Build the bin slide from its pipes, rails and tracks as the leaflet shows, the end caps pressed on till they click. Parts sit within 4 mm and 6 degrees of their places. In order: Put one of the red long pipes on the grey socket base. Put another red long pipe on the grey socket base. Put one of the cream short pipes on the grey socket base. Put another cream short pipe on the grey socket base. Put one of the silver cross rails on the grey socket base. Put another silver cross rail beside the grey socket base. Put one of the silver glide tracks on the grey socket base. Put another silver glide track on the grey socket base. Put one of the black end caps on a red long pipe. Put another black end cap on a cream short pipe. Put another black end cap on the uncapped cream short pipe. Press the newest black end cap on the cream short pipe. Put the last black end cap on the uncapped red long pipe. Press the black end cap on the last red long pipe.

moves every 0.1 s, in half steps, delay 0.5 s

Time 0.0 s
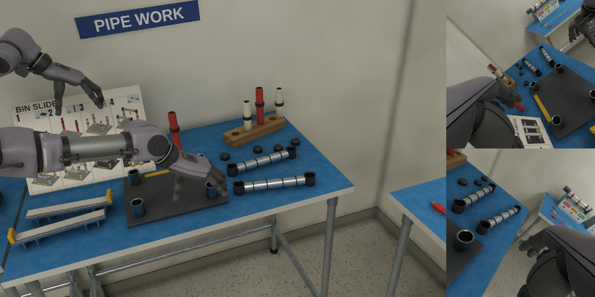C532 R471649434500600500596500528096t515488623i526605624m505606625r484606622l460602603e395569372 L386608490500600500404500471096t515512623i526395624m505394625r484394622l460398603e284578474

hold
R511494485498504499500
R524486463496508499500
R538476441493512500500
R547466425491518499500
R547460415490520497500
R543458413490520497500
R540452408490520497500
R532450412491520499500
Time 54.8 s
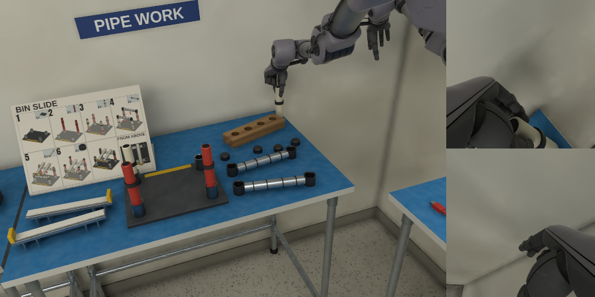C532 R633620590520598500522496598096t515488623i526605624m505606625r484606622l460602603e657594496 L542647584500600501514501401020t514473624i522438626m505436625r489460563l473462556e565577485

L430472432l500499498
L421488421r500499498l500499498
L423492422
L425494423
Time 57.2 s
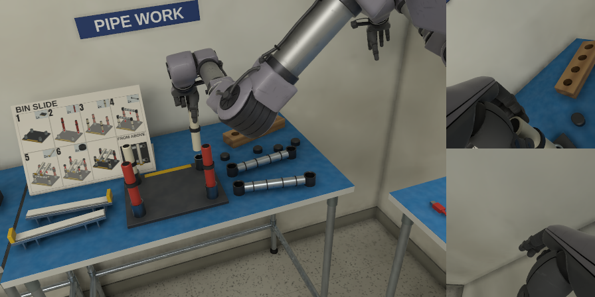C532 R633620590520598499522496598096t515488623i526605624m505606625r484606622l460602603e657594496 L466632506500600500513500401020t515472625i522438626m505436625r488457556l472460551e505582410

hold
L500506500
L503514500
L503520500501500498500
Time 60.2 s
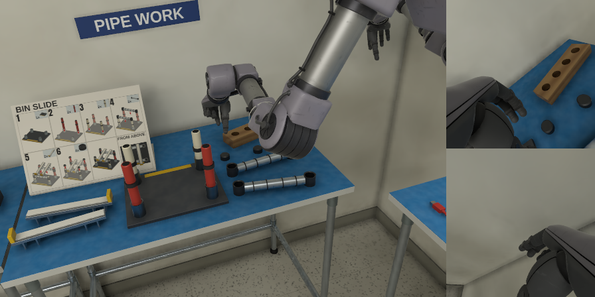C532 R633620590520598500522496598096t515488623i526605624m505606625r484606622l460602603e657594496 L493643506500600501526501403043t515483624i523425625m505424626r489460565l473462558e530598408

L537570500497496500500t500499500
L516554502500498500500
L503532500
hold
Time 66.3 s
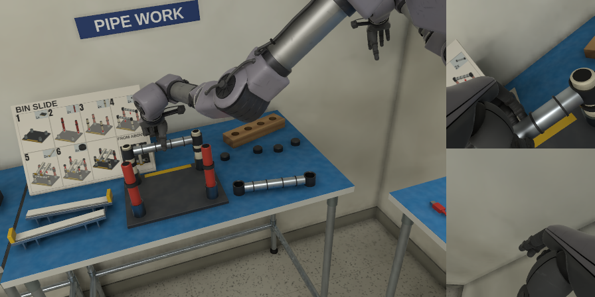C532 R633620590520598500522496598096t515488623i526605624m505606625r484606622l460602603e657594496 L439651498500600499527500404022t515472624i522435625m505435625r488457556l472460551e504580424

hold
hold
L501502498t503480494i499510497m500510497
L501500498t501493498i500503499m500503499
Lt500501500i500499500m500499500
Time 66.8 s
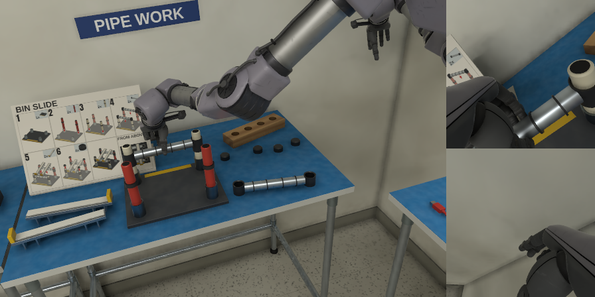C532 R633620590520598500522496598096t515488623i526605624m505606625r484606622l460602603e657594496 L439653498499600500527500404022t515472624i522435625m505435625r488457556l472460551e504581426

L501496498
L501476498i500499500m500499500
L501450498t500500499
L514428495500502500500t500502500i500497500m500497500
L534424490t500506500i501493500m500493500r500502504l500501504
L565444482500504500500t500508501i501491500m500491500r500501505
L588470477501506498500r500501505l500501505
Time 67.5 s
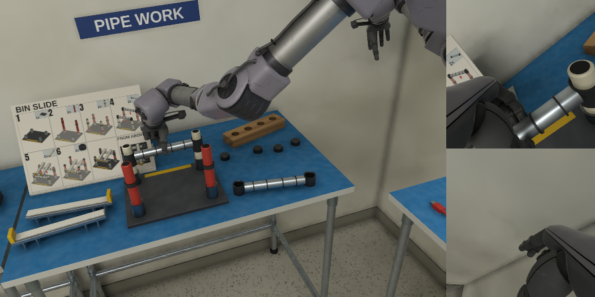C532 R633620590520598500522496598096t515488623i526605624m505606625r484606622l460602603e657594496 L439652498500600500527500404026t515475624i522434625m505434625r488457556l472460551e504581424

L604488472500506497500r500501506l500501504
L606494473500506497500l500501504
L603500473501506498500r500501504
L607506471501506498500
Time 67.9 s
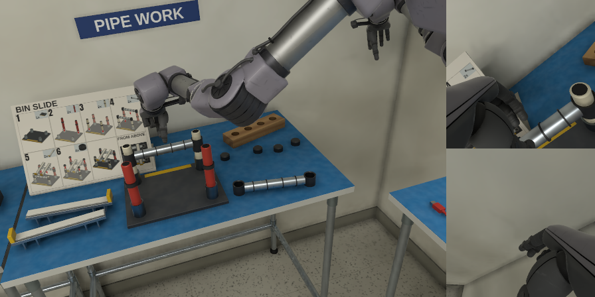C532 R633620590520598499522496598096t515488623i526605624m505606625r484606622l460602603e657594496 L444637496499600500526500404033t515477624i523429625m505429625r488458558l472461553e500576408

L605514470501506498500
L603522473500508497500
L600530474500508497500
L598536474500506500500
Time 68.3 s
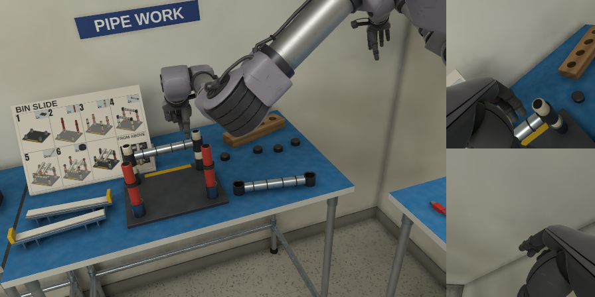C532 R633620590520598499522496598096t515488623i526605624m505606625r484606622l460602603e657594496 L466634491499600500522500402043t515482625i523424625m505424625r489459565l473462558e501571391

L595542475500506500500
L594546476500506497500
L592548475501506498500
L592554475500506500500
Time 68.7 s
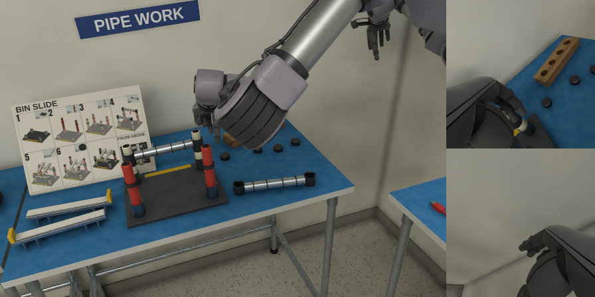C532 R633620590520598499522496598096t515488623i526605624m505606625r484606622l460602603e657594496 L488638485500600500517500401043t515483625i523424625m505424625r489460566l473462559e511575381

L580566479500506500500
L561574487
L533566492500502500500
L515554496
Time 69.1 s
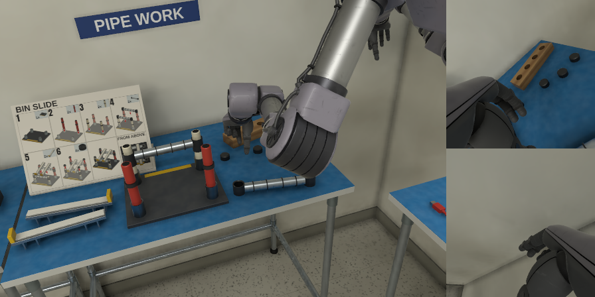C532 R633620590520598500522496598096t515488623i526605624m505606625r484606622l460602603e657594496 L508647479500600500513500401043t515483625i523424625m505424625r489460566l473462559e534588377

L501532498
hold
L498500499
hold
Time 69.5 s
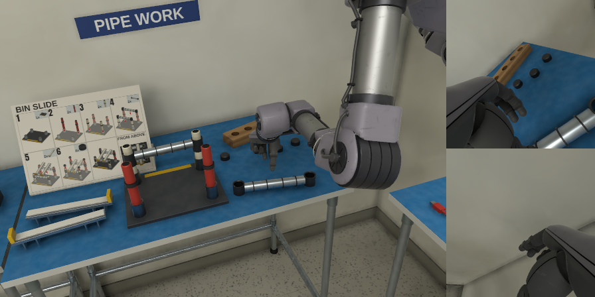C532 R633620590520598500522496598096t515488623i526605624m505606625r484606622l460602603e657594496 L524661475500600500510500400043t515483625i523424625m505424625r489460566l473462559e555595378

L500504500t500497500i500501500m500501500
L500524500t500494500i500505500m500505500
L501544498
L501550498t500495500i500505500m500505500
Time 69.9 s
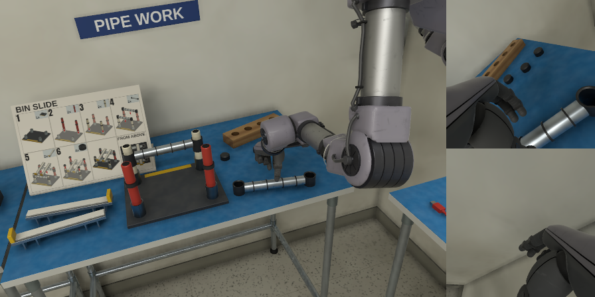C532 R633620590520598500522496598096t515488623i526605624m505606625r484606622l460602603e657594496 L524667475499600500509500400043t515483625i523424625m505424625r489460566l473462559e557595380

L500542500t500495500i500505500m500505500
L499522502t500495500i500505500m500505500
L500506500t500495500i500505500m500505500
Lt500499500i500505500m500505500
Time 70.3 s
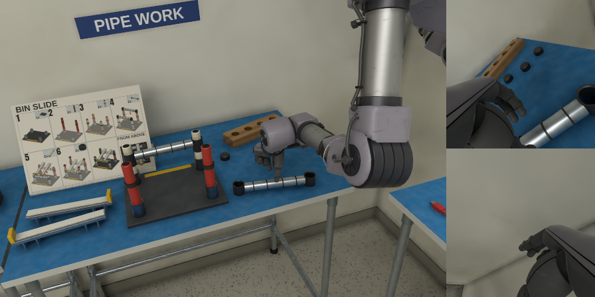C532 R633620590520598500522496598096t515488623i526605624m505606625r484606622l460602603e657594496 L524670475500600500509500400037t515479625i523427625m505427625r489460566l473462559e558596381

Lt500495498i500502499m500502499
Lt501484495i500506498m500506497r500500498l500500499
Lt502473490i499510496m500510495r500500497l500500497
Lt503471490i499513496m500513495
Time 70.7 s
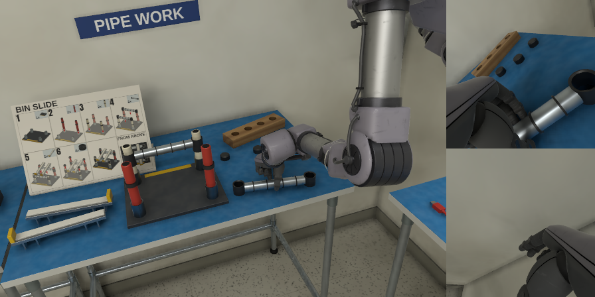C532 R633620590520598500522496598096t515488623i526605624m505606625r484606622l460602603e657594496 L524677475500600500509500400026t515474625i522433625m505433625r489460566l473462559e558598384

Lt503473490r500500497
Lr500500497l500500498
Ll500500498
Li499514496r500500497l500500498
Ll500499498
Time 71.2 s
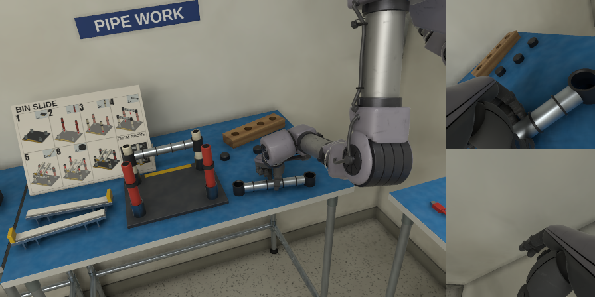C532 R633620590520598500522496598096t515488623i526605624m505606625r484606622l460602603e657594496 L524677475500600500509500400022t515471624i522434625m505434625r489460564l473462557e558598384

hold
Lr500499498l500499498
hold
hold
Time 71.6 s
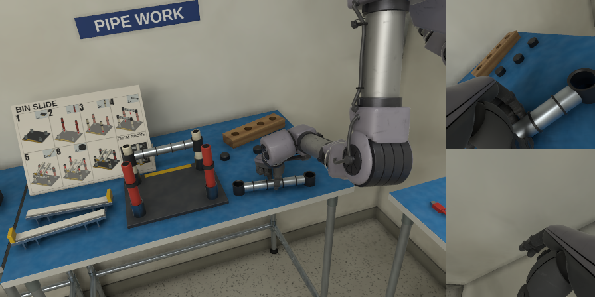C532 R633620590520598500522496598096t515488623i526605624m505606625r484606622l460602603e657594496 L524677475500600500509500400022t515471624i522434625m505434625r489460560l473462555e558598384

L499468502r500499499l500499499
L499436504
L498410513498496499500
L497400525498492499500
L492398541500486500500
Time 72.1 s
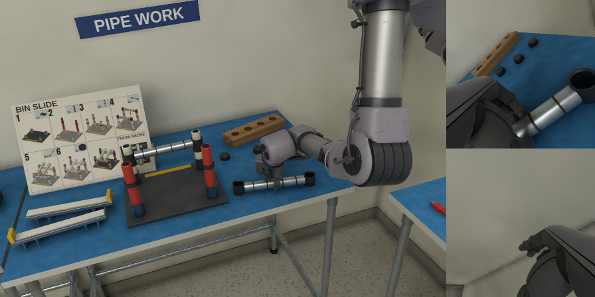C532 R633620590520598500522496598096t515488623i526605624m505606625r484606622l460602603e657594496 L524677475500600500509500400022t515471624i522434625m505434625r488459557l473461552e558598384

L490402555500482500500
L490410569500478500500
L488418578500474500500
L487422582500472500500
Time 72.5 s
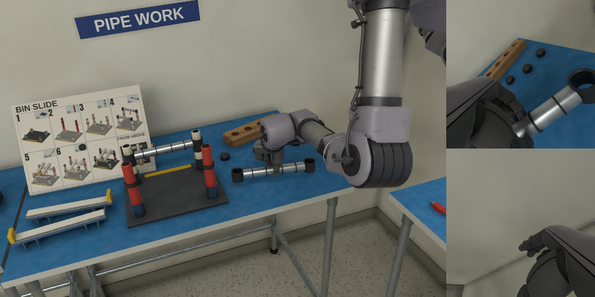C532 R633620590520598500522496598096t515488623i526605624m505606625r484606622l460602603e657594496 L524660477500600500512500401022t515471624i522434625m505434625r488458557l472460551e556596380

L487422582500472500500
L489424581500474500500
L488428578500476500500
L490440565500480500500t504475491m500514494r500499499
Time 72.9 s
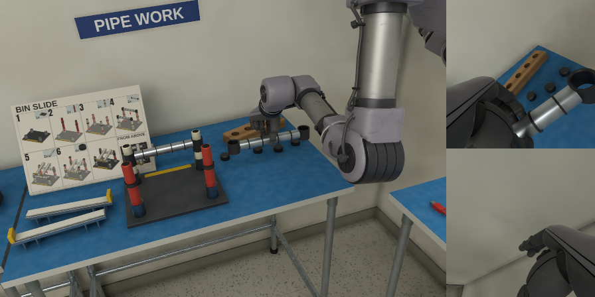C532 R633620590520598500522496598096t515488623i526605624m505606625r484606622l460602603e657594496 L522641491500600500528500404022t515471624i522434625m505434625r488458556l472460551e559602393

L493456547500484500500
L497476525
hold
hold
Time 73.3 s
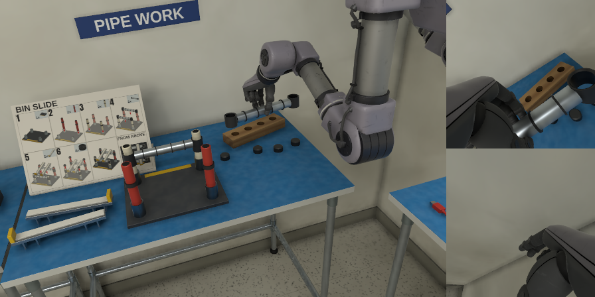C532 R633620590520598500522496598096t515488623i526605624m505606625r484606622l460602603e657594496 L519625508500600500546500411022t515471624i522434625m505434625r488458556l472460551e565606420

hold
hold
hold
hold
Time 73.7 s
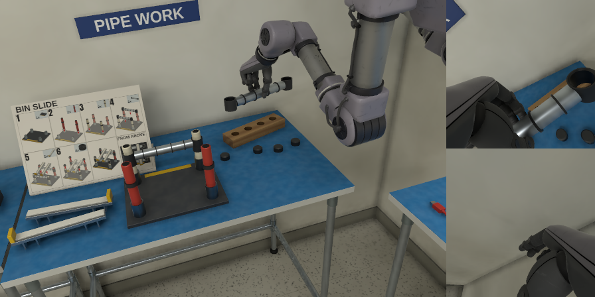C532 R633620590520598500522496598096t515488623i526605624m505606625r484606622l460602603e657594496 L519619515501600500553500415022t516471624i522434625m505434625r488457556l472460551e566605430

L498500499
hold
L500500500
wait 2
B499502499
B496507498
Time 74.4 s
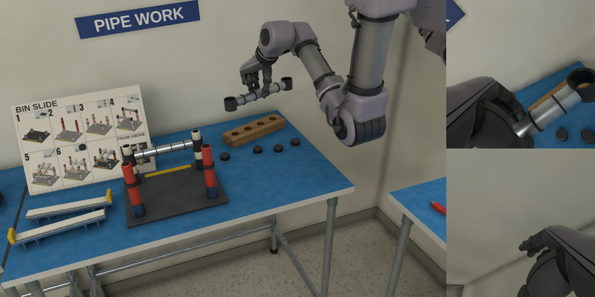C532 R633620590520598500522496598096t515488623i526605624m505606625r484606622l460602603e657594496 L518619514500600500552500415022t516471624i522434625m505434625r488457556l472460551e566605430

B492514496
B488521493
B485528490
B481535488
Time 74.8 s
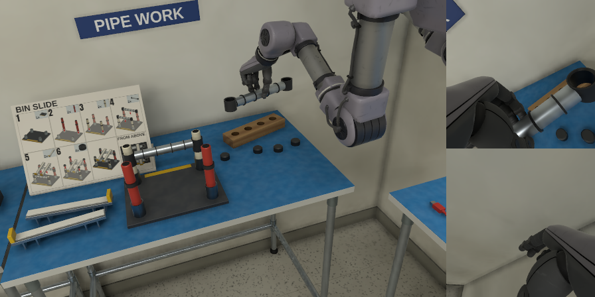C532 R633620590520598500522496597096t515488623i526605624m505606625r484606622l460602603e657594496 L519619514500600500552500415022t516471624i522434625m505434625r488457556l472460551e566605430

B477542486
B474547485
B472551484
B470556482
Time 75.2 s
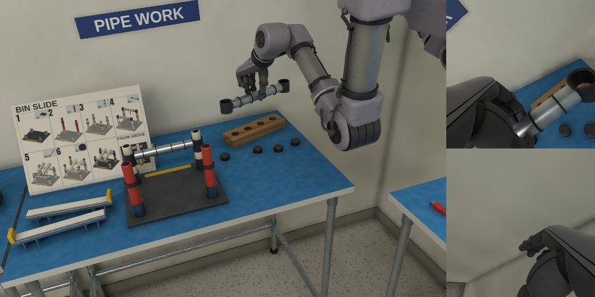C532 R630620583520598499524496597096t515488623i526605624m505606625r484606622l460602603e652594489 L514619509500600500551500414022t516471624i522434625m505434625r488457556l472460551e560605424

B469558481
B468560480
B466562479
Lt502475491 B466564479
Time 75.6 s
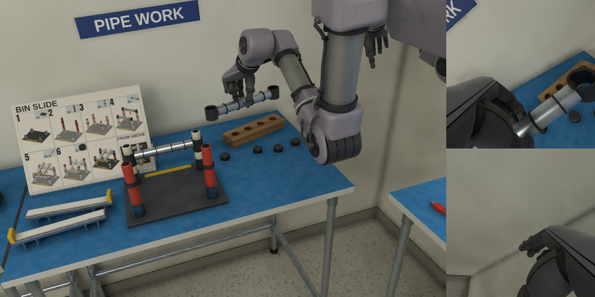C532 R621620567520598498528496596096t515488623i526605624m505606625r484606622l460602603e639594471 L502619498501600500547500412022t516471624i522434625m505434625r488457556l472460551e544605411

B466564479
B466563479
B468558481
B470555482
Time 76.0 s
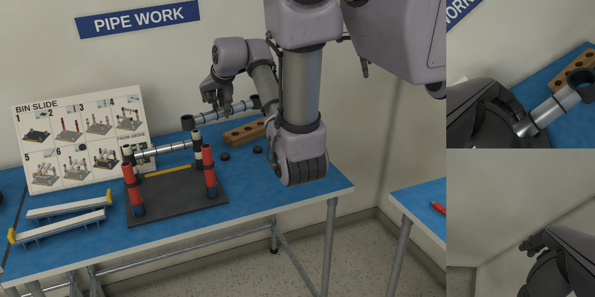C532 R609620545520598497534496594096t515488623i526605624m505606625r484606622l460602603e621594449 L486619484500600500542500409022t516471624i522434625m505434625r488457556l472460551e523605394

B472553483
B475547484
B477542486
B480536488
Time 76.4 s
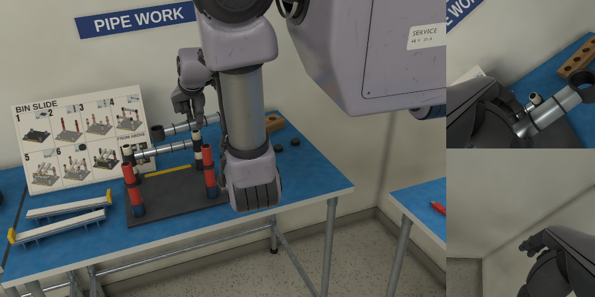C532 R594621524520598496539496592096t515488623i526605624m505606625r484606622l460602603e601594427 L468619470500600500536500407022t515471624i522434625m505434625r488457556l472460551e499605379

B483529490
B487522492
B491516495
B496509498
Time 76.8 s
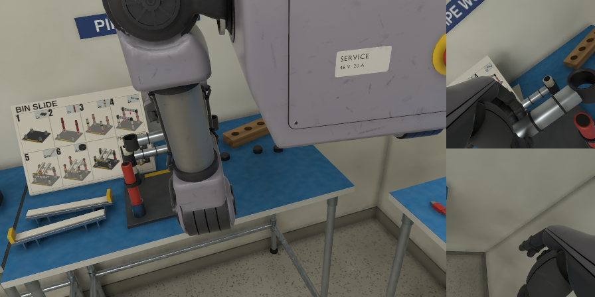C532 R583620508520598495544496590096t515488623i526605624m505606625r484606622l460602603e585594411 L454619461500600500531500405022t515471624i522434625m505434625r488457556l472460551e481605368

hold
hold
hold
hold
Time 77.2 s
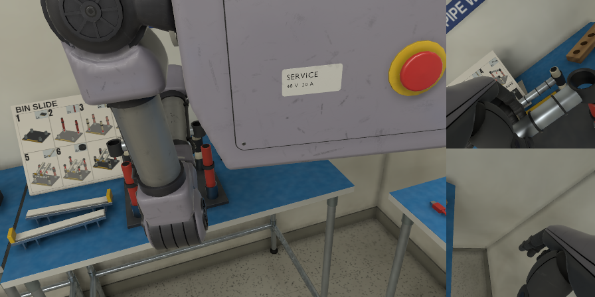C532 R576621500519598494546496589096t515488623i526605624m505606625r484606622l460602603e576594403 L446619456500600500529500404022t515471624i522434625m505434625r488457556l472460551e471605362

hold
hold
L515512511502502501500
L526524522504502501500
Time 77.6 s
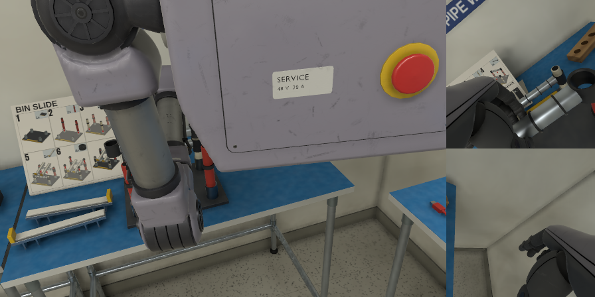C532 R576620500519598494546496589096t515488623i526605624m505606625r484606622l460602603e575594403 L446619456501600500529500404022t515471624i522434625m505434625r488457556l472460551e470605362

L526534519
L513534509
L505524504502500501500
hold
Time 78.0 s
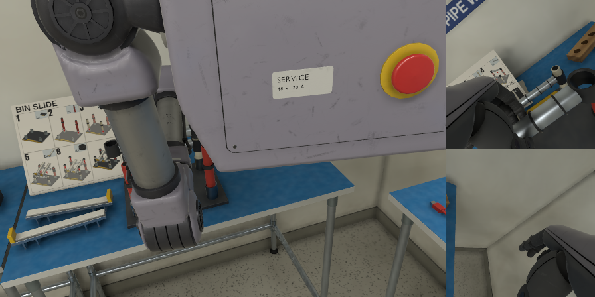C532 R576620500519598494546496589096t515488623i526605624m505606625r484606622l460602603e575594403 L447620457500600501528501404022t515471624i522434625m505434625r488457556l472460551e472605362

hold
hold
L498502499500502500500
L497504498500504500500
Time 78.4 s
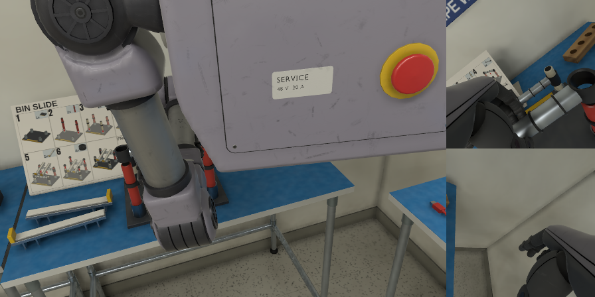C532 R576620500519598494546496589096t515488623i526605624m505606625r484606622l460602603e575594403 L450627459500600502528502404022t515471624i522434625m505434625r488457556l472460551e476605361

L497506498
L498508499
L500514500
L499520502
L499532502
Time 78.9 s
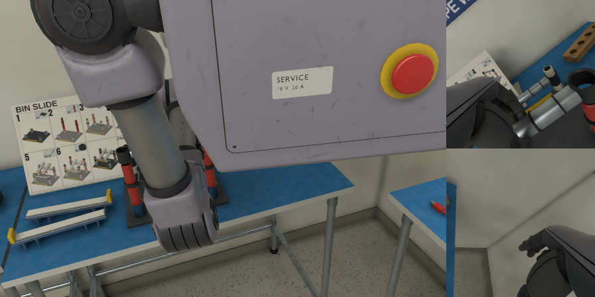C532 R576620500519598494546496589096t515488623i526605624m505606625r484606622l460602603e575594403 L450627459500600503527502404022t515471624i522434625m505434625r488457556l472460551e476605361

L500542500
L501548498
L500546500
L499538502
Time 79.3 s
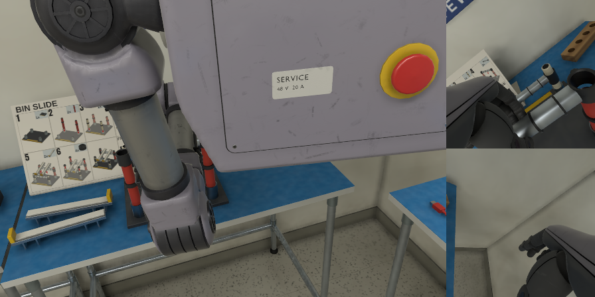C532 R576620500519598494546496589096t515488623i526605624m505606625r484606622l460602603e575594403 L450630459500600503526503404022t515471624i522434625m505434625r488457556l472460551e475605359

L500530500
L500516500
hold
hold
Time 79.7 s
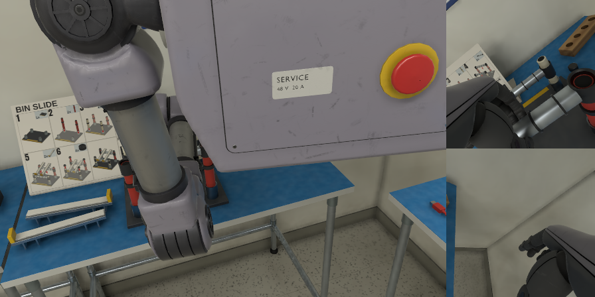C532 R576620500519598494546496589096t515488623i526605624m505606625r484606622l460602603e575594403 L450639459500600502526502404022t515471624i522434625m505434625r488457556l472460551e474605357

Lt502481495i499511497m500510496
L501500498t500494499i500504499m500504499
Lt500501500i500499500m500499500
L500496500t500499500m500499500
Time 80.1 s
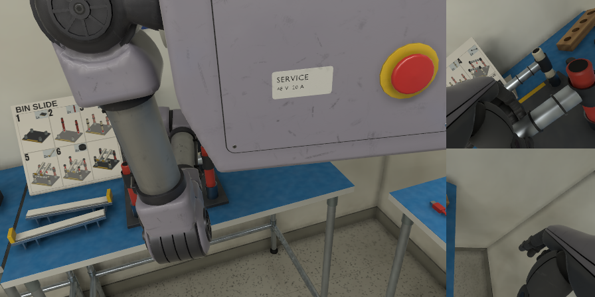C532 R576620500519598494546496589096t515488623i526605624m505606625r484606622l460602603e575594403 L450644459500600503526503404022t515471624i522434625m505434625r488457556l472460551e474605356

L500476500t500499500
L497450500t500499500
L484428501t500502499i500498500m500498500
L466422500t500507500i501494500m500494500r500502504l500501503
L436440500499502502500t500510500i501490500m500490500r500503506l500501504
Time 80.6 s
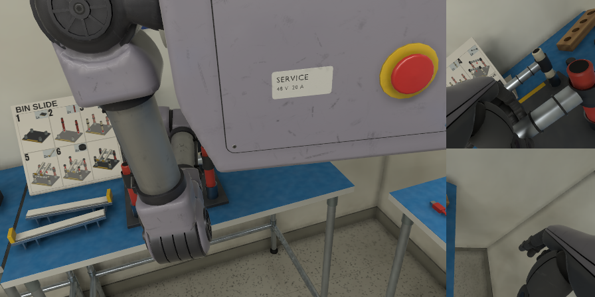C532 R576620500519598494546496589096t515488623i526605624m505606625r484606622l460602603e575594403 L450644459500600503526502404025t515473624i522433625m505433625r488457556l472460551e474605356

L411466500t500512500i501489500m500489500r500502507l500501504
L394482500498504499500i501493500r500501506l500501504
L392490499498504499500t500505500r500500504l500501504
L392498499m500499500r500500503
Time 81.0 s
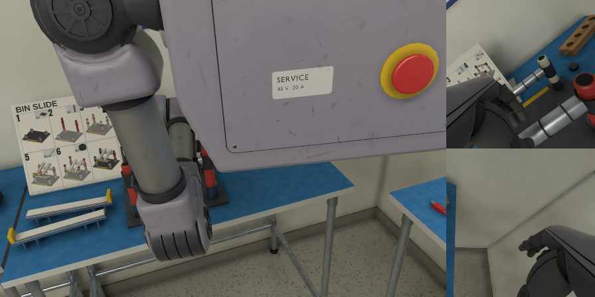C532 R576620500519598494546496589096t515488623i526605624m505606625r484606622l460602603e575594403 L448633459500600503526503404026t515473624i522432625m505432625r488457556l472460551e471605359

L394506500500502500500
L397518499500504500500l500500501
L395526498
L400534499500502500500
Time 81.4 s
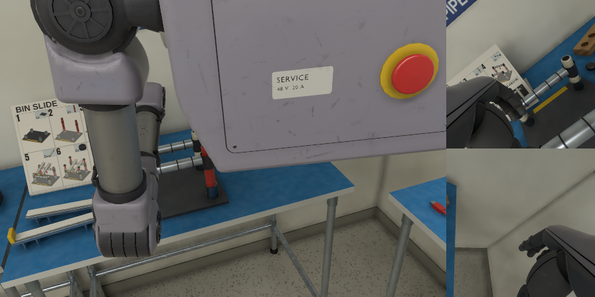C532 R576620500519598494546496589096t515488623i526605624m505606625r484606622l460602603e575594403 L429626459500600502524502403050t515485624i523421625m505420625r489460564l473462557e441602358

L404542500500502500500
L408550500500504500500
L410556499
L420566499499502502500
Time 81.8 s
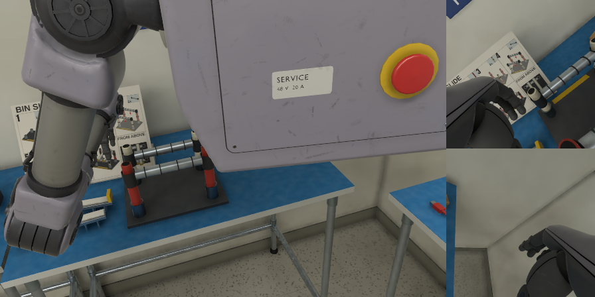C532 R576620500519598494546496589096t515488623i526605624m505606625r484606622l460602603e575594403 L406628459500600501522501402051t515487624i523420625m505420625r489460566l473462559e417591354

L434576499
L453588500
L470592501
L487578501
